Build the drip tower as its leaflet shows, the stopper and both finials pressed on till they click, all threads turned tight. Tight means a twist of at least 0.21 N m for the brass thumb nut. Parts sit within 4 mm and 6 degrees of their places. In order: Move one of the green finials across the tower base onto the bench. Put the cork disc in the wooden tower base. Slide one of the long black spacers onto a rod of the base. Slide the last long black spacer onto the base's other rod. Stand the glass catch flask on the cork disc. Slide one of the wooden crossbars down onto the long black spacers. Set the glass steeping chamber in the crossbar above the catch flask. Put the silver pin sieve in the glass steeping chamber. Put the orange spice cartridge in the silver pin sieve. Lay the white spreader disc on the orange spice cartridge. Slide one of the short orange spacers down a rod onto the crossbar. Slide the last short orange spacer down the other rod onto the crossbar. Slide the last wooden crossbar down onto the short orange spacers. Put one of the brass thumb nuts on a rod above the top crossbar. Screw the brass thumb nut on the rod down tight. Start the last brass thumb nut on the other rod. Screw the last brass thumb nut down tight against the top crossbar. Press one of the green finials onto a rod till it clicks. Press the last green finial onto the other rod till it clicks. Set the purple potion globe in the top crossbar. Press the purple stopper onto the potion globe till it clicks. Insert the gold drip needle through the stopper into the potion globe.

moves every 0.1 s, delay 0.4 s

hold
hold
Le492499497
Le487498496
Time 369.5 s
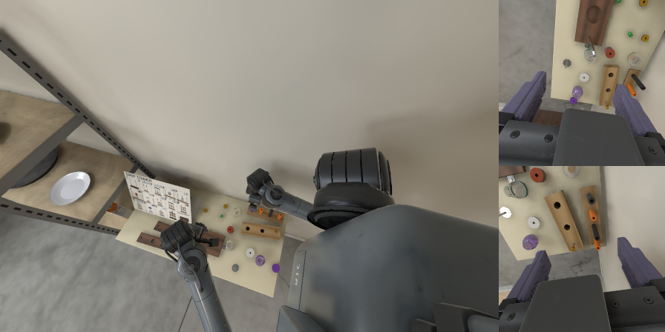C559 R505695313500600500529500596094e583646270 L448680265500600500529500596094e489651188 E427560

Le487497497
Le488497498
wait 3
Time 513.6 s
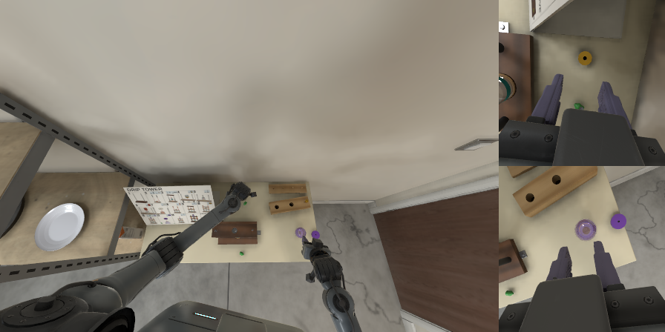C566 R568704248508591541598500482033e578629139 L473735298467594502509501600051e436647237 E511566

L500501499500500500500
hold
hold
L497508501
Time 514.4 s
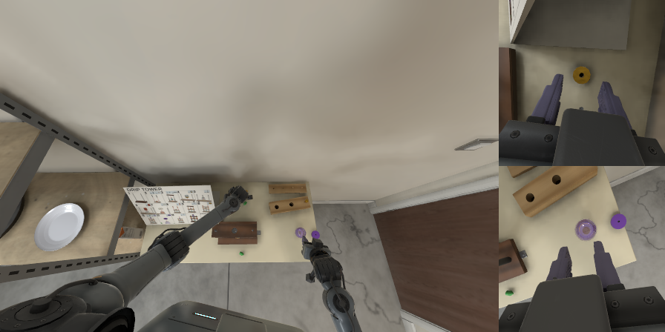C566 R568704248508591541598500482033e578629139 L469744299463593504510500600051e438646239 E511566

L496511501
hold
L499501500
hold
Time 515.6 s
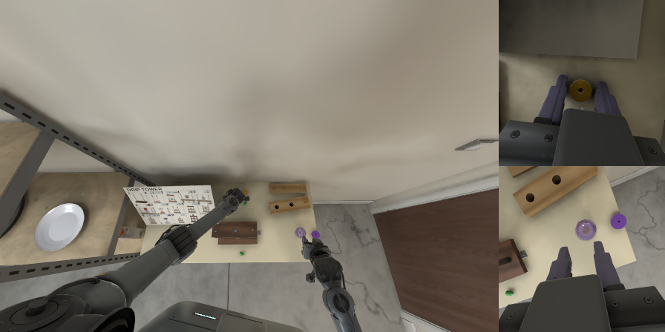C566 R568704248508591541598500482033e578629139 L464755299463593504510500600030e445644243 E511566

L500490500500502500500
L500477500500504500500
L499466498500509500500
L499458497500514500500
L499454493500517500500
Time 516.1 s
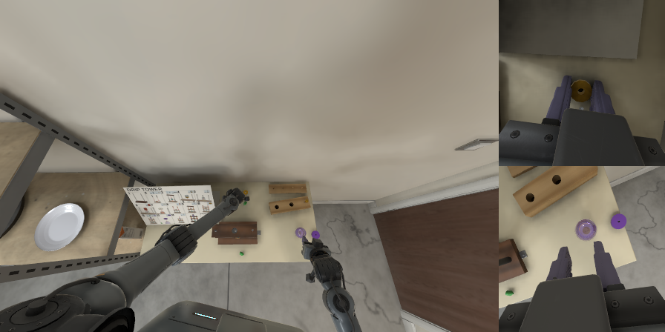C566 R568704248508591541598500482033e578629139 L464755299463593504510500599029e445644243 E511566

L499453489500517501500
L499454485500517501500
L500455483499518500500
L499456480499518500500
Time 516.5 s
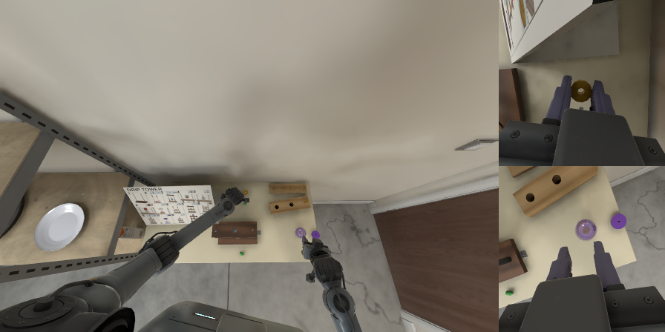C566 R568704248508591541598500482033e578629139 L464739298464593510526499597029e430646236 E511566

L499457479500518501500
L499458476500518501500e469488494
L500460474500518500500
L500461472500518500500
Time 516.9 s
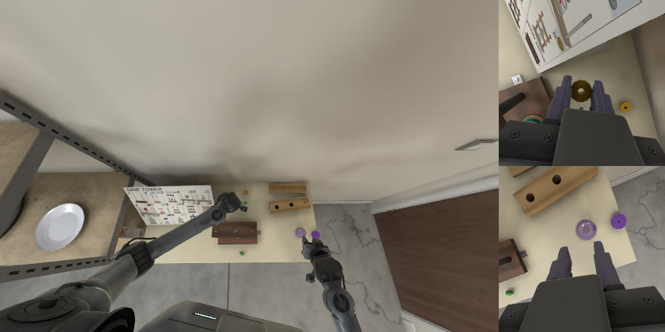C566 R568704248507591541598500482033e578629139 L464718292469593519551499586029e412644232 E511566

L500462470499517501500
L500464469499517501500
L500466467500518500500
L499471467500517500500
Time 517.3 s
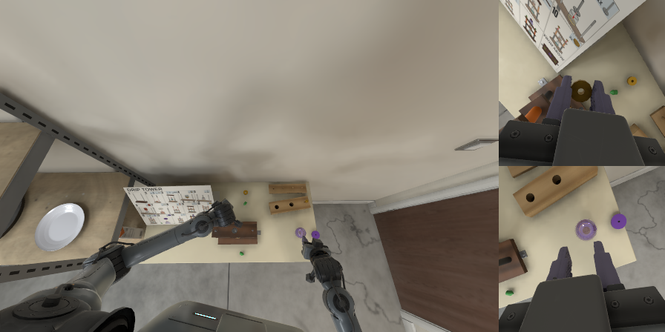C566 R568704248508591541598500482033e578629139 L464701281475593528573499569029e398639229 E511566

L500477469500514500500
L501487477500510501500
L500497486500506501500
L501506493499504500500
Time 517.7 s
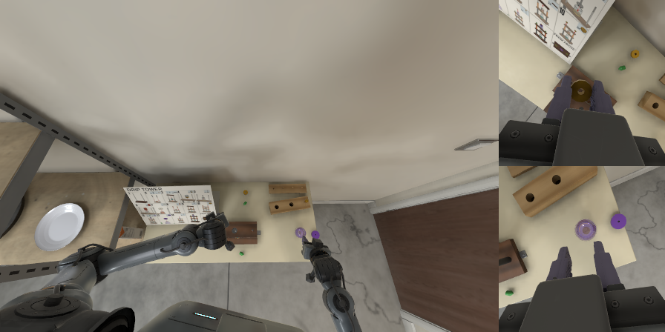C566 R568704248508591541598500482033e578629139 L464685267483593533588499547029e387633228 E511566

L501510497
L500508499500501500500
hold
hold
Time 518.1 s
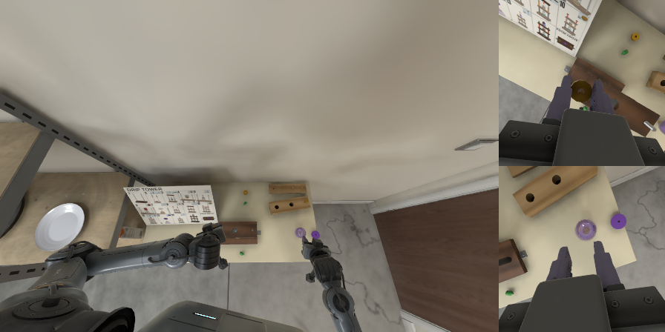C566 R568704248508591541598500482033e578629139 L464681258487593535594500534029e382628230 E511566

hold
L500504499
L500508499
L500508500
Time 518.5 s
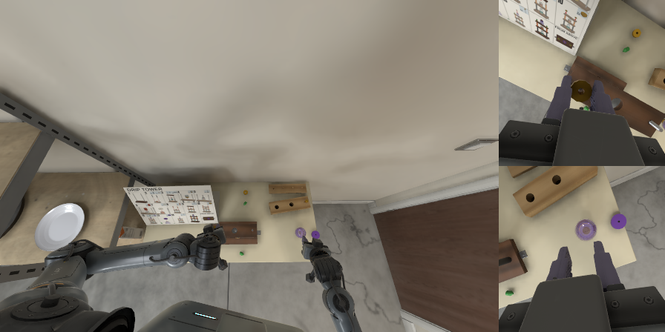C566 R568704248508591541598500482033e578629139 L464683258487593536594500533029e382628231 E511566

L500507500
L500506500
L500505500
hold
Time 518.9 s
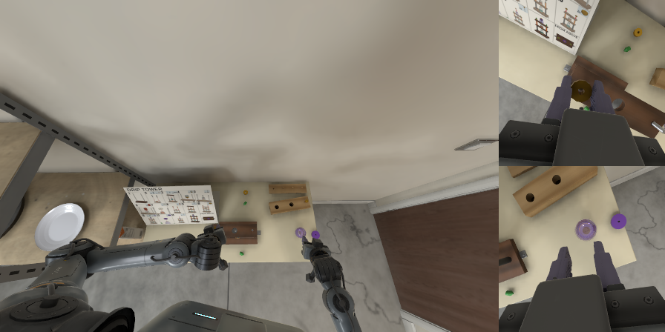C566 R568704248508591541598500482033e578629139 L464686257487593536594500533029e382628232 E511566

L500501500
hold
hold
L500505500
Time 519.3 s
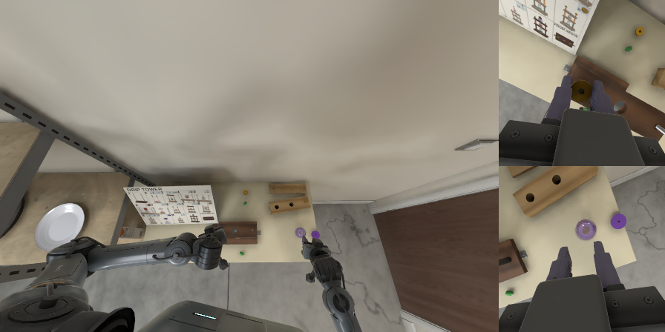C566 R568704248508591541598500482033e578629139 L464688257487593536594500533029e382628233 E511566

L500510500
L500510500
L500508500500501499513
hold
L500501500500500500500
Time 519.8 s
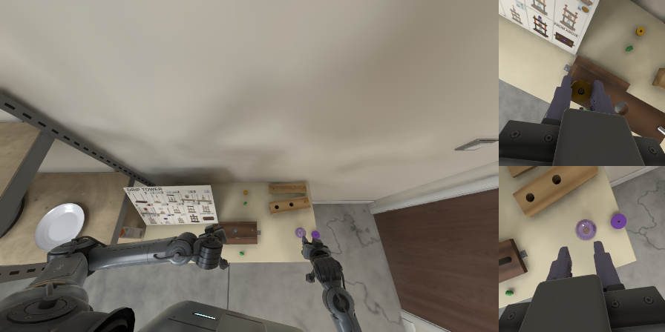C566 R568704248508591541598500482033e578629139 L464690257487593536594500533029e382628233 E511566

hold
hold
hold
L501500500499500500500
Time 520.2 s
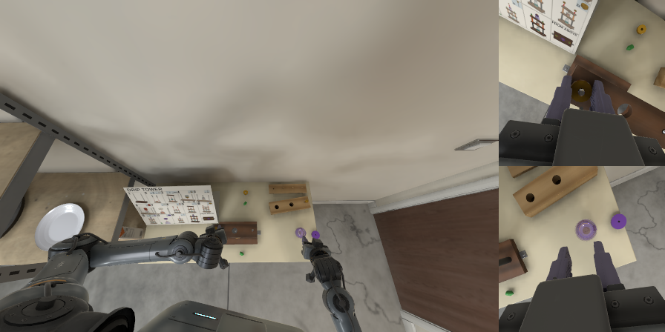C566 R568704248508591541598500482033e578629139 L464692257488593536594500533030e382627236 E511566

L502500499494500498500
L503501497488500496500e501514441
L502501497486500495500
L501500499485500495500
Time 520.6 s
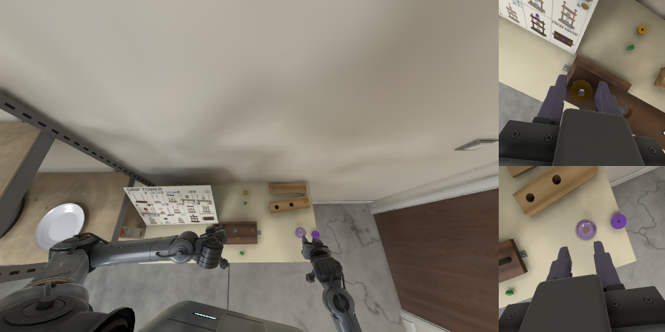C566 R568704248508591541598500482033e578629139 L464693257488593536594500533042e382627236 E511566

L499501499485500495500
L498502498485500495500
L498501499490486496500
L499501500496464498500
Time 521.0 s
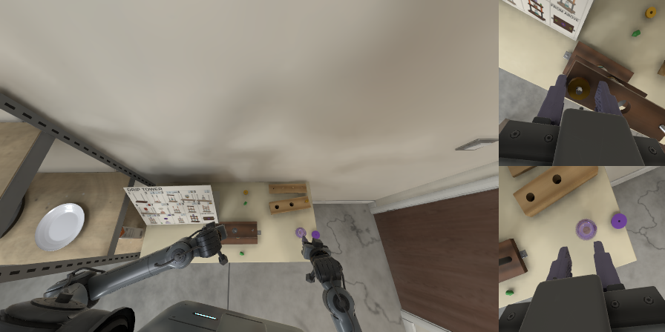C566 R568704248507591541598500482033e578629139 L466693257494598519594500533042e385633212 E511566

L499500501500451500500
L500499500500448501500
L501500500500448500500
L500500501500447500500
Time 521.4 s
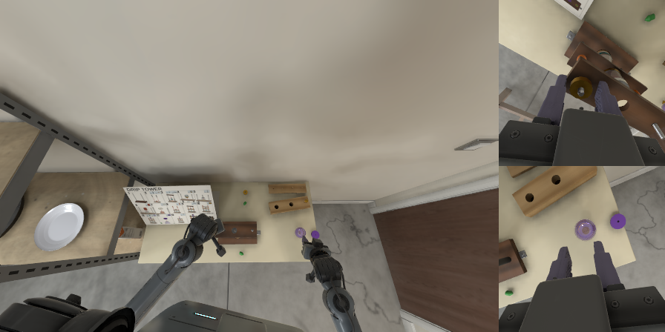C566 R568704248508591541598500482033e578629139 L465693256501600500588500548042e410640184 E511566

L500500500500447500500
L500500500500448500500
L500500500500447500500
L500500500500447500500e490500520
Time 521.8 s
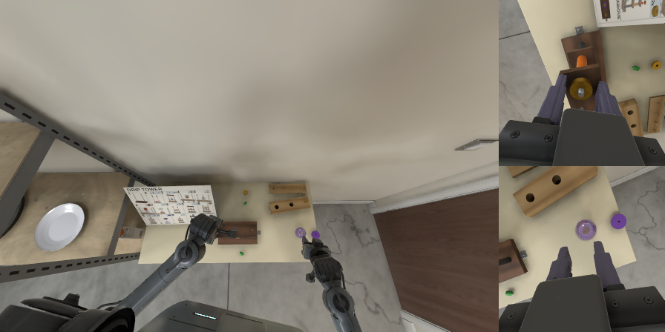C566 R568704248508591541598500482033e578629139 L465693256500600500528500596042e405640189 E511566

L501500500500461500500
L500500500500483500500
hold
L500500499500501500460
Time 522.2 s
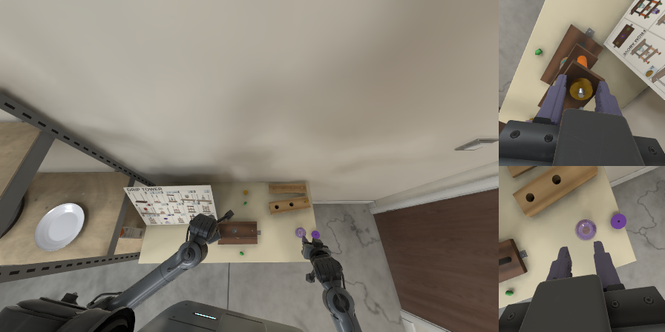C566 R568704248508591541598500482033e578629139 L465693256500600500441500581042e400640198 E511566

L500500500500501500460
L500500500500500500460
hold
L500500500500500500472
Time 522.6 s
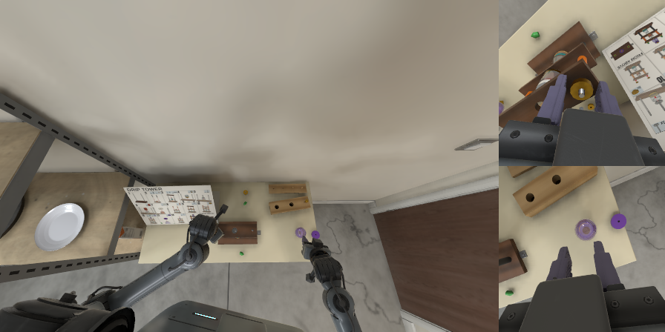C566 R568704248508591541598500482033e578629139 L465693256500600500430500571042e399640199 E511566

hold
L500500500500501500500
L500500500500515500500
L500500500500536500500
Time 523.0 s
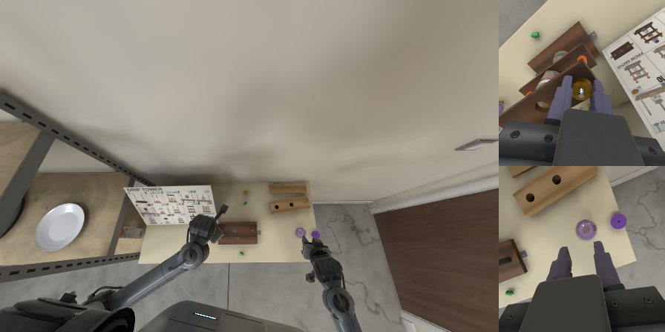C566 R568704248508591541598500482033e578629139 L465693256500600500430500571027e400640199 E511566

L500500500500550500500
L500500500500554500500
L500500500500554500500
L500500500500554500500
L500500500500554500500
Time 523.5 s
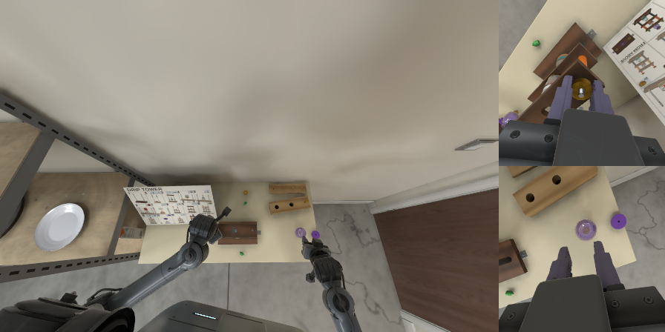C566 R568704248508591541598500482033e578629139 L465693256500600500451500587027e400640197 E511566

L500500500500554500500
L500500500500554500500
L500500500500554500500
L500500500500554500500
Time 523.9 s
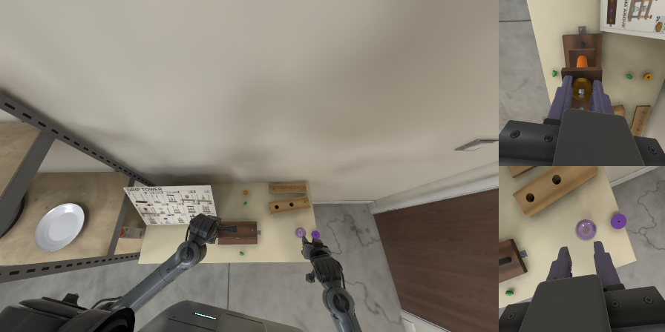C566 R568704248508591541598500482033e578629139 L465693256500600500530500595027e404640191 E511566

L500500500500554500500
L500500500500554500500
L500500500500554500500
L500500500500554500500
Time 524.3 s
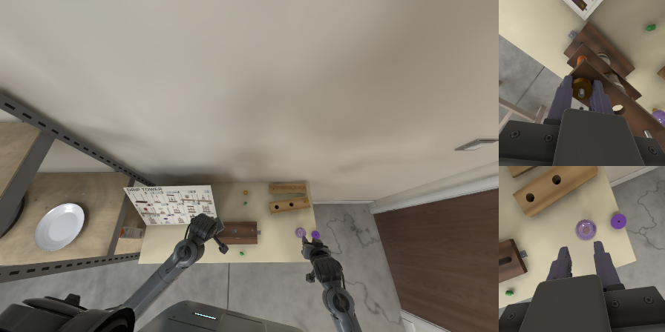C566 R568704248508591541598500482033e578629139 L465694256500600500591500542027e408640186 E511566

L500500500500553500500
L500500500500554500500
L500500500500554500500
L500500500500554500500
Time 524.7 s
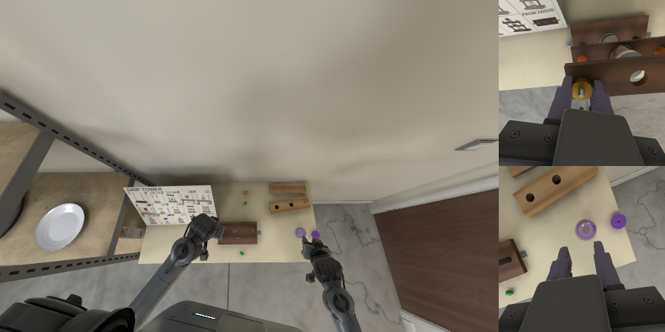C566 R568704248508591541598500482033e578629139 L465694256500600500588500453027e415640181 E511566

L500500500500554500500
L500500500500554500500
L500500500500554500500
L500500500500554500500
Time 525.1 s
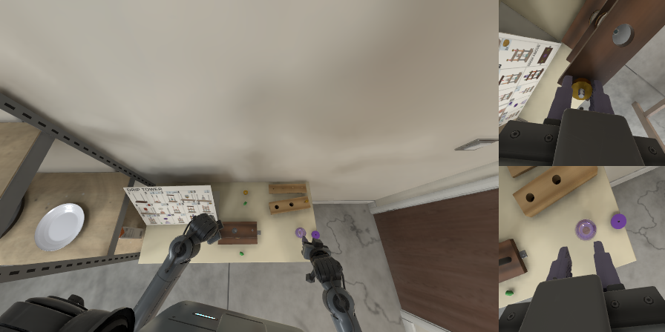C566 R568704248508591541598500482033e578629139 L465694256500600500536500407027e419640178 E511566

L500500500500554500500e521501497
L500500500500554500500
L500500500500554500500
L500500500500554500500
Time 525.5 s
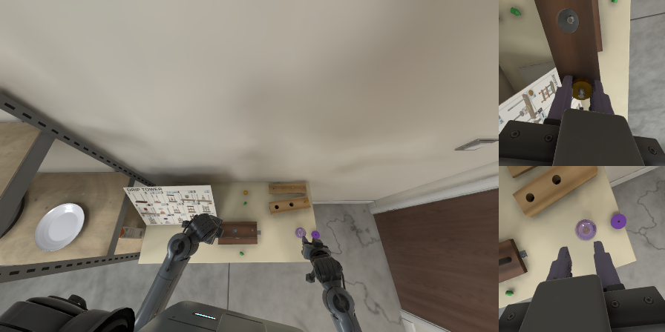C566 R568704248508591541598500482033e578629139 L465694256500600500447500415027e428640176 E511566

L500500500500553500500
L500500500500539500500
L500500500500518500500
hold
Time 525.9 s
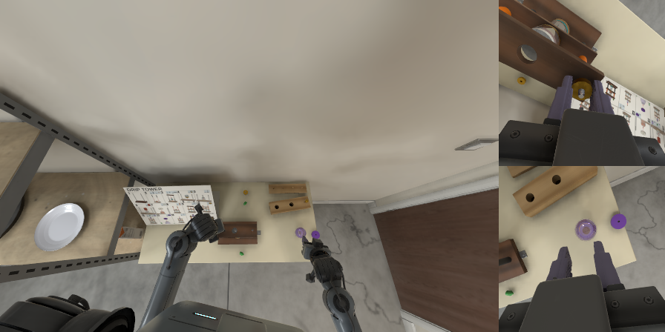C566 R568704248508591541598500482033e578629139 L465693256500600500404500472027e435640175 E511566

hold
L500500500500500500515
hold
hold
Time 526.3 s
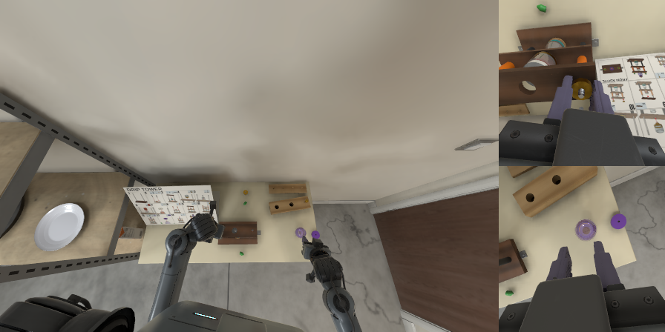C566 R568704248508591541598500482033e578629139 L465694256500600500404500527027e440640175 E511566

hold
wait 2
L500500500500494500500
L500500500500475500500
L500500500500456500500
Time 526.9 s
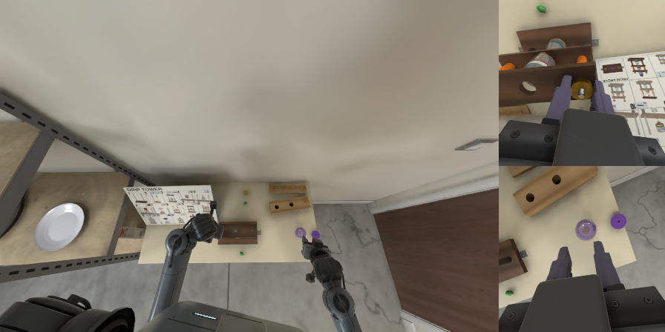C566 R568704248508591541598500482033e578629139 L465694256500600500404500527037e441640175 E511566

L500500500500447500500
L500500500500446500500
L500500500500446500500
L500500500500446500500
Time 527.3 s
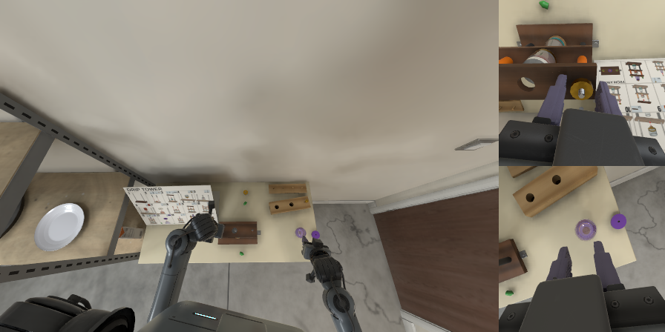C566 R568704248508591541598500482033e578629139 L465694256500600500400500502042e437640175 E511566

L500500500500446500500
L500500500500446500500
L500500500500446500500
L500500500500446500500
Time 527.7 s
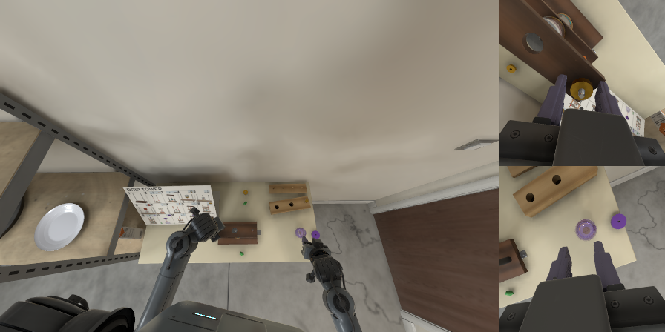C566 R568704248508591541598500482033e578629139 L465694256500600500424500436042e431640176 E511566

L500500500500446500500
L500500500500446500500
L500500500500446500500
L500500500500447500500
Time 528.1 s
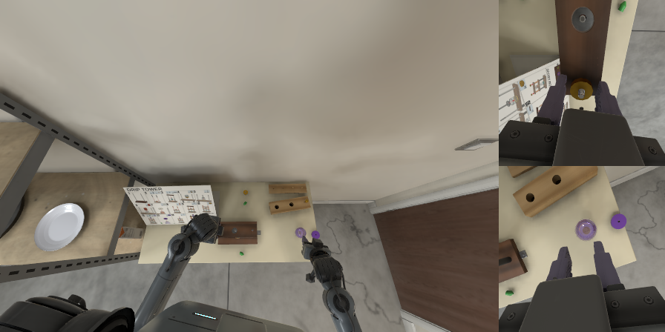C566 R568704248508591541598500482033e578629139 L465694256500600500495500400042e423640177 E511566

L500500500500446500500
L500499500500446500500
L500500500500446500500
L500500500500446500500
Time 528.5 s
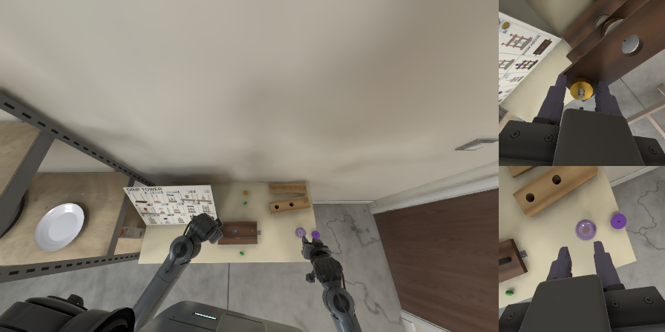C566 R568704248508591541598500482033e578629139 L465694256500600500577500436042e415640181 E511566

L500500500500446500500
L500500500500446500500
L500500500500447500500
L500500500500447500500
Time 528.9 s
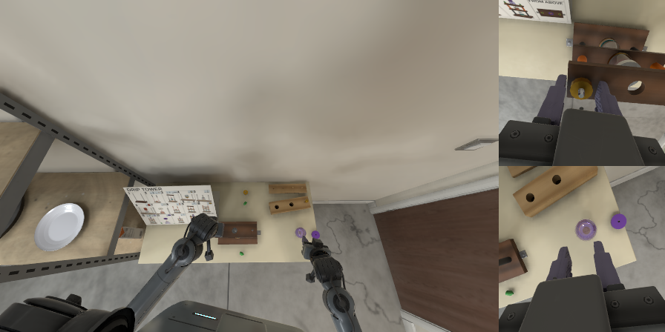C566 R568704248508591541598500482033e578629139 L465693256500600500600500503042e410640184 E511566

L500500500500446500500
L501500500500446500500
L500500500500446500500e493500511
L500500500500446500500
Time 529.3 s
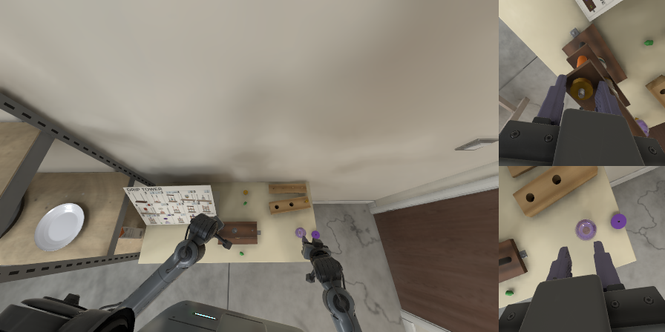C566 R568704248508591541598500482033e578629139 L465693256500600500558500581042e404640190 E511566

L500500500500446500500
L500500501500451500500
L500500500500471500500
hold
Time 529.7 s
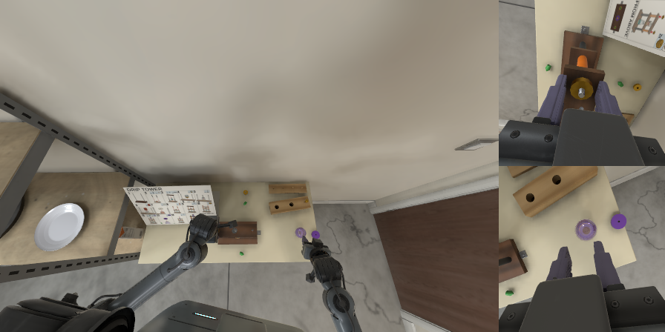C566 R568704248508591541598500482033e578629139 L465693256500600500490500599042e402640195 E511566

hold
L500500500500501500460
L500500500500500500460
L500500500500500500460
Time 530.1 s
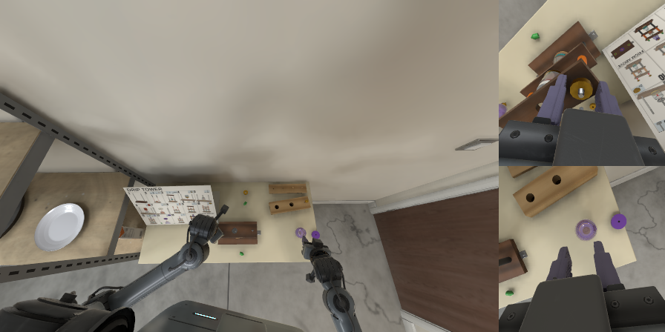C566 R568704248508591541598500482033e578629139 L465693256500600500430500571042e400640200 E511566

hold
hold
hold
L500500500500500500470
hold
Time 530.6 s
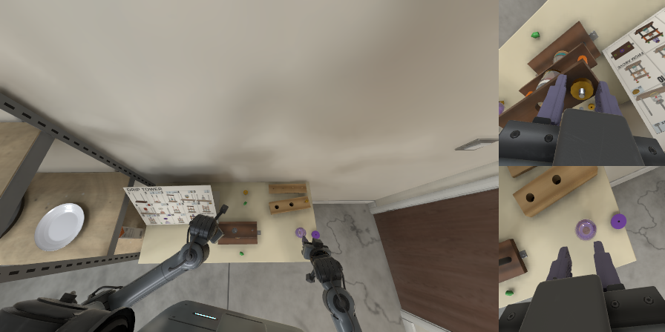C566 R568704248508591541598500482033e578629139 L465693256500600500430500572042e400640200 E511566

L500500500500505500500
L500500500500525500500
L500500500500545500500
L500500500500553500500
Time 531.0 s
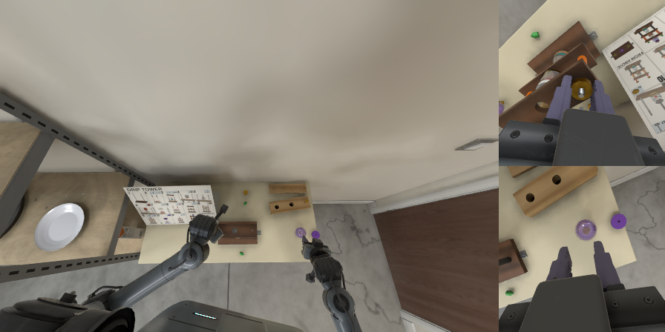C566 R568704248508591541598500482033e578629139 L465693256500600500430500572029e400640200 E511566

L500500500500554500500
L500500500500554500500
L500500500500554500500
L500500500500554500500
